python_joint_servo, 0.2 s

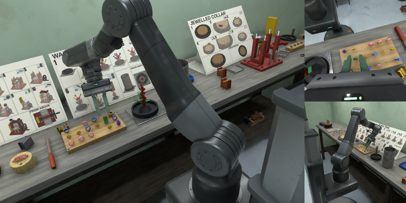R joints -25 44 66 19 99 -148, 486 205 80, -56 9 -82, 16 99 0, 24. Torso joints 336. Base. Camera -280 338 584, 76 -35 -54, -47 -88 -10
arm.servo_j([-0.430, 0.775, 1.159, 0.326, 1.721, -2.590])
arm.gripper.move(0.024)
torso.move(0.336)
base.move(0.000, 0.000, 0.000)

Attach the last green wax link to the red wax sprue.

arm.servo_j([-0.431, 0.779, 1.157, 0.325, 1.722, -2.591])
